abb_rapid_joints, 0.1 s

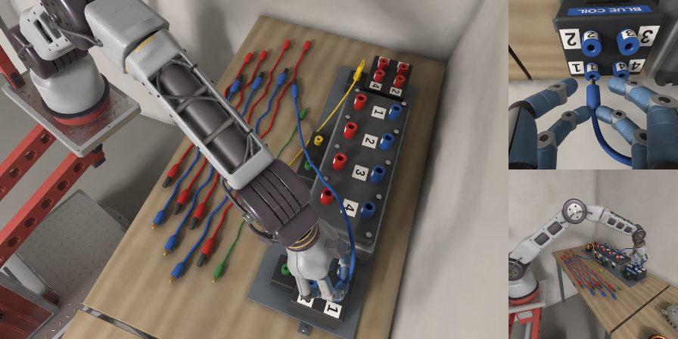R joints 95 45 69 17 40 -122, 282 -802 161, 15 -46 -87, 95 30 1, 33, tips 18 -25 147, 18 24 146, -18 10 144, -18 -10 144. Torso joints 361. Base. Camera 30 -827 852, 41 34 -85, 64 -77 1
MoveAbsJ [94.6,44.8,68.8,16.9,40.4,-122.3], vmax, fine, tool0;
g_MoveTo 33.2;
Set_thumb [18.4,-24.7,146.8];
Set_index [18.4,24.5,146.2];
Set_middle [-18.4,10.0,143.8];
Set_ring [-18.4,-10.0,144.3];
Set_torso [361.4];
Set_base [0.0,0.0,0.0];

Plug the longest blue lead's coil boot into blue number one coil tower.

MoveAbsJ [94.6,45.2,69.4,17.6,39.3,-122.9], vmax, fine, tool0;
g_MoveTo 33.5;
Set_thumb [18.4,-25.0,146.7];
Set_index [18.4,24.6,146.1];
Set_middle [-18.4,-8.9,134.0];
Set_ring [-18.4,8.9,134.5];
Set_base [-0.1,0.0,0.0];
